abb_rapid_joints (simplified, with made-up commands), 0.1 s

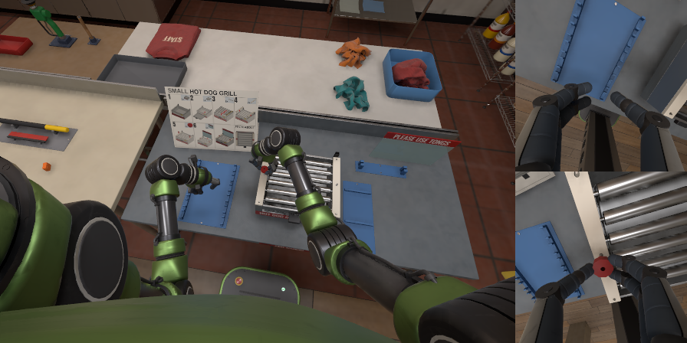R joints -26 19 76 32 -73 122, 542 62 191, -1 -3 -100, -17 -98 3, 17, tips 0 -17 144, 12 18 146, -12 17 146. L joints 21 -13 115 43 -94 93, 414 260 212, 14 0 -99, 34 -94 5, 27, tips 0 22 146, 12 -21 147, -12 -21 147. Torso joints 829. Base. Camera 97 12 1016, 46 8 -88, 17 -99 0
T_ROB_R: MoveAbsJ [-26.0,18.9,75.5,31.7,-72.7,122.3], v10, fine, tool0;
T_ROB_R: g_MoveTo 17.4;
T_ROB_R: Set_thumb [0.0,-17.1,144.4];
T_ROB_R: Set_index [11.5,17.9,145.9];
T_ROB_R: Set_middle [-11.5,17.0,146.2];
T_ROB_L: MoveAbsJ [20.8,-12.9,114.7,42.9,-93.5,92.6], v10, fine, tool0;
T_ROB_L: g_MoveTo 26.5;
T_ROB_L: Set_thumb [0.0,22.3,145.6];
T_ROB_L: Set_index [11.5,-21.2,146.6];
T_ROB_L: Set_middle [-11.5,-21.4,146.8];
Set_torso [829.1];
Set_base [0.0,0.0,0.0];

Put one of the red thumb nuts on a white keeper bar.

T_ROB_R: MoveAbsJ [-25.9,19.0,73.1,32.5,-70.7,121.0], v100, fine, tool0;
T_ROB_R: g_MoveTo 2.9;
T_ROB_R: Set_thumb [0.0,2.1,136.3];
T_ROB_R: Set_index [11.5,0.7,138.8];
T_ROB_R: Set_middle [-11.5,-0.9,139.2];
T_ROB_L: g_MoveTo 26.4;
T_ROB_L: Set_thumb [0.0,22.6,145.6];
T_ROB_L: Set_index [11.5,-21.0,146.5];
T_ROB_L: Set_middle [-11.5,-21.5,146.7];
